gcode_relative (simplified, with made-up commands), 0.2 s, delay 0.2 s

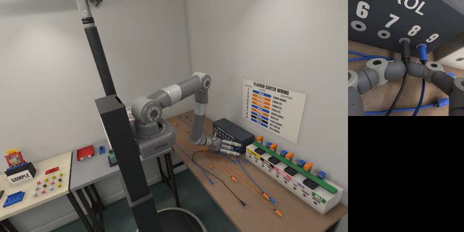R 599 9 39, 81 -35 -47, -10 -88 47, 0, tips 0 -13 158, 30 96 175, 0 10 160, -30 108 170. Base. Camera -148 -779 882, 36 82 -45, 88 -46 -14

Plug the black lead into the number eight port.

G91 G1 X2.7 Y-0.5 Z0.6
M100 (ring) 0.0 -1.4 0.3
